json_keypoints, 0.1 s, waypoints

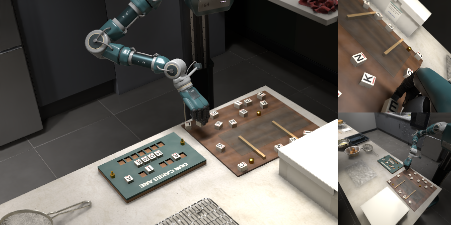R 393 -159 58, 1 1 -100, 91 42 1, 12, tips 15 27 124, 15 65 125, 7 43 71, -10 40 63, -21 39 57. Base. Camera 1990 -693 1268, -80 21 -57, 30 95 -7
{"arm": {"points": [391.2, -160.2, 177.8, 377.9, -166.1, 57.6, 407.2, -152.4, 58.1], "thumb": [15.4, 26.9, 123.9], "index": [15.3, 64.9, 125.3], "middle": [6.8, 43.5, 71.3], "ring": [-9.6, 40.1, 63.4], "little": [-20.9, 39.1, 57.1]}, "base": [0.0, 0.0, 0.000]}

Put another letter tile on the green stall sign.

{"arm": {"points": [394.3, -170.7, 200.0, 386.0, -174.5, 79.9, 404.1, -165.9, 80.1], "thumb": [16.4, 39.2, 120.9], "index": [17.0, 53.0, 122.1], "middle": [6.8, 43.5, 69.2], "ring": [-9.7, 40.5, 61.3], "little": [-20.3, 40.2, 55.0]}, "base": [-0.5, -0.3, 0.000]}
